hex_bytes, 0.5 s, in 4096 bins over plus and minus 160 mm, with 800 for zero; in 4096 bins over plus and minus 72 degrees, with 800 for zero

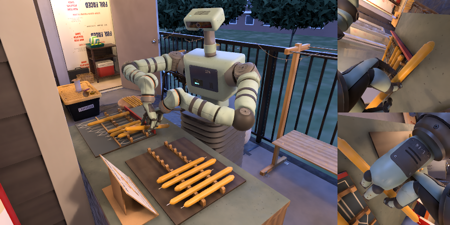R -131 507 897, -51 86 2, 58 36 -73, 28, tips 12 19 104, 18 60 106, 3 60 106. L -100 526 933, -32 92 -23, 71 7 -70, 15, tips 12 -26 104, 17 -53 105, 3 -54 105. Base. Camera 1468, -2 44 90, 100 4 0

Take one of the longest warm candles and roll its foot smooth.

7FB7FB801800800800F7E80D89D7E47F47937E98007B37F0800800800800800800FFF800800800800800800800800800800800800
